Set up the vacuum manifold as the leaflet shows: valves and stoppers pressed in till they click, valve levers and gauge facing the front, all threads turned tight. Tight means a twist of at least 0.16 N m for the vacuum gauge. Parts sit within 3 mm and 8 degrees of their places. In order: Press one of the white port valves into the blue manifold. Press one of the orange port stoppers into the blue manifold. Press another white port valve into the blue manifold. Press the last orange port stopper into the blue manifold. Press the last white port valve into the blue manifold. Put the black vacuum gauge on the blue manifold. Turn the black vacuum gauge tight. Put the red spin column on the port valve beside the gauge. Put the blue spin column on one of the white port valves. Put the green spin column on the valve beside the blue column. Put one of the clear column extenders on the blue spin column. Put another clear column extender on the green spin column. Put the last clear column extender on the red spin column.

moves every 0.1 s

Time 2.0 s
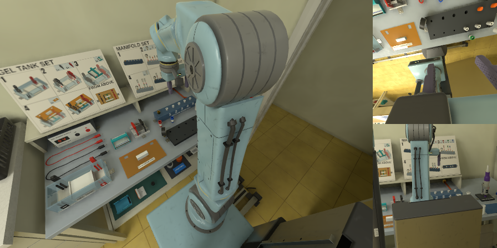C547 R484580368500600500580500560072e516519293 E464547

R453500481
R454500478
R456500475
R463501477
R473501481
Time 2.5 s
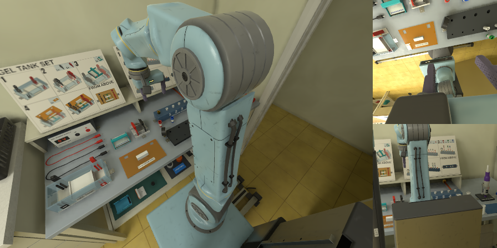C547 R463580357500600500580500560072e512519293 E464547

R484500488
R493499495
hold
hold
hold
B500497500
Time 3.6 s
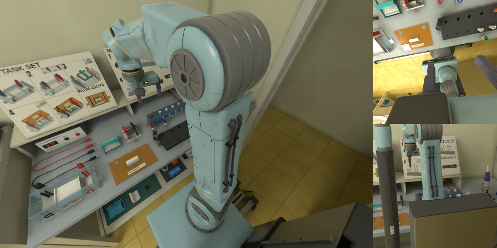C547 R459580354500600500580500561072e510519291 E464547

B501444500
B501440501
B500438501
R501500499 B500436500
B500436500
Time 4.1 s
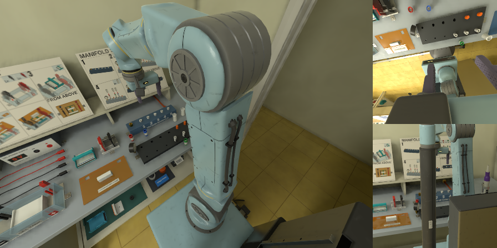C547 R459580354500600500580500561072e509519290 E464547

B500437500
B500443500
B500448500
B500456500
B500464500
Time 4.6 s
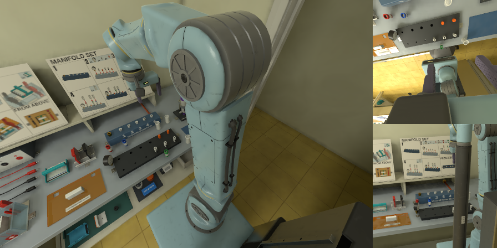C547 R459580354500600500580500561072e510519291 E464547

B500473500
B500483500
hold
hold
B500500500
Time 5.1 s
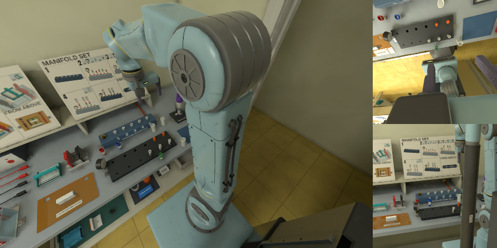C547 R459580354500600500580500561072e512519292 E464547

E510499
E536497
E568494
E594492
E603491
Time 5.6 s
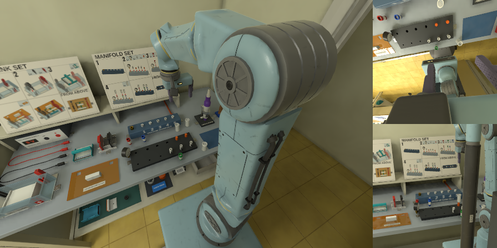C545 R496581361500600500593500535072e529519287 E480545

E591492
E560495
hold
hold
hold
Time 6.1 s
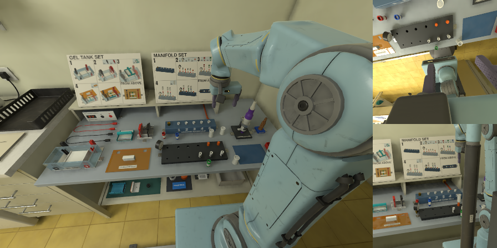C544 R530581358500600500600500510072e543520277 E496544

hold
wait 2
R500503498500500500460
R500509497500500500460
R500523495500500500461
R501537494
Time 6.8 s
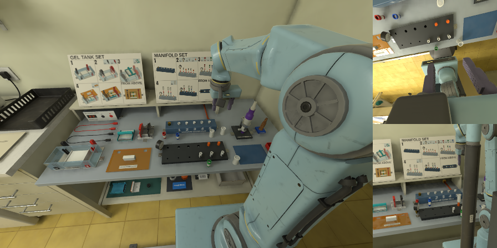C544 R531584357500600501600500509051e543520277 E496544

R501546492
R501551491
R500552491
R500553491500501500500
R501552492
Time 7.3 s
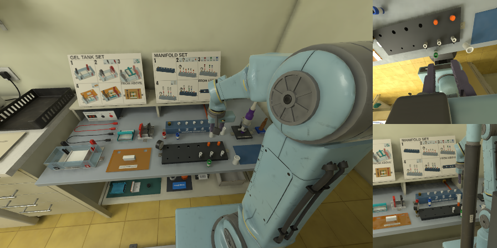C544 R531614352500600500600500509030e542521283 E496544

R501551492
R501550492
R501547492
R501536495
R500525497
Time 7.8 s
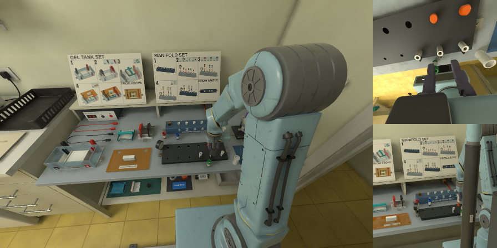C544 R531640348500600500600500509030e538525297 E496544

R500514499
R500507499
R500503500
hold
hold
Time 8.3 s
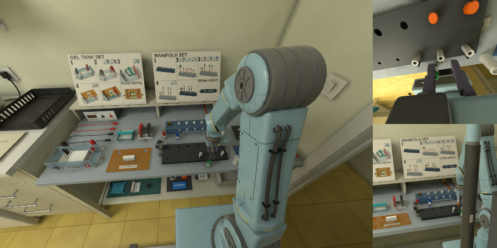C544 R531644348500600500600500509030e537527300 E496544

R500500500
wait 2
R502510500500500500494
R503519500
R503519501
R502514500
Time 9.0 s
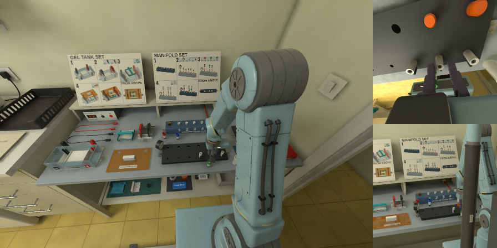C544 R532651348499600500600501509024e537529306 E496544

R501509500
R501506500
R501502500
hold
hold
R500500500500500499477
